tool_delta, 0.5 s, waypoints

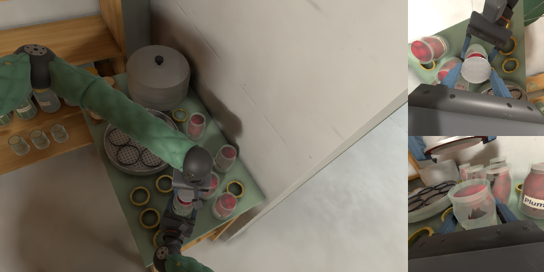R 79 929 315, 23 17 96, 97 0 -24, 77. L 79 820 307, 0 100 0, -100 0 6, 64. Base. Camera 1811, 14 83 54, 99 -16 0

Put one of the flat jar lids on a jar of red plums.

R499501500499500500490 L500501508500500500490 B500499500
